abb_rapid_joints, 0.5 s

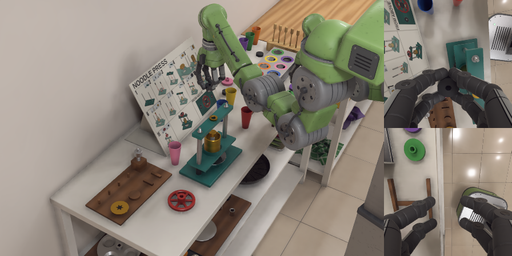R joints 16 -14 65 60 58 -145 -156, 479 -305 152, 0 -1 -100, -95 -32 1, 34, tips 18 -25 147, 18 25 147, -18 25 147, -18 -25 147. L joints -10 14 68 37 104 165 120, 573 112 275, 0 0 -100, -100 -9 0, 0, tips 19 7 146, 18 -8 147, -18 -11 146, -18 11 146. Torso joints 780. Base. Camera -469 1104 1216, 59 -52 -62, -65 -76 1
T_ROB_R: MoveAbsJ [15.5,-13.5,65.0,59.8,57.5,-145.0,-156.4], vmax, fine, tool0;
T_ROB_R: g_MoveTo 34.4;
T_ROB_R: Set_thumb [18.4,-25.1,146.9];
T_ROB_R: Set_index [18.4,25.3,146.7];
T_ROB_R: Set_middle [-18.4,25.0,146.5];
T_ROB_R: Set_ring [-18.4,-25.1,146.8];
T_ROB_L: MoveAbsJ [-10.5,14.1,67.5,36.9,104.4,165.2,120.4], vmax, fine, tool0;
T_ROB_L: g_MoveTo 0.0;
T_ROB_L: Set_thumb [19.3,7.5,146.2];
T_ROB_L: Set_index [18.4,-7.8,146.6];
T_ROB_L: Set_middle [-18.4,-10.6,146.3];
T_ROB_L: Set_ring [-18.4,11.0,146.5];
Set_torso [779.9];
Set_base [0.0,0.0,0.0];

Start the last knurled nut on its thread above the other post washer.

T_ROB_R: MoveAbsJ [15.4,-13.1,64.8,59.5,57.3,-145.0,-156.3], vmax, fine, tool0;
T_ROB_R: g_MoveTo 34.5;
T_ROB_R: Set_thumb [18.4,-24.8,146.7];
T_ROB_R: Set_index [18.4,25.4,146.0];
T_ROB_R: Set_middle [-18.4,24.8,146.5];
T_ROB_R: Set_ring [-18.4,-25.3,146.1];
T_ROB_L: MoveAbsJ [-10.4,14.5,67.0,37.0,104.6,165.0,120.4], vmax, fine, tool0;
T_ROB_L: Set_thumb [18.2,-1.9,141.8];
T_ROB_L: Set_index [18.4,9.1,138.6];
T_ROB_L: Set_middle [-18.4,5.0,139.4];
T_ROB_L: Set_ring [-18.4,-5.4,139.4];
Set_base [13.3,-100.3,13.2];
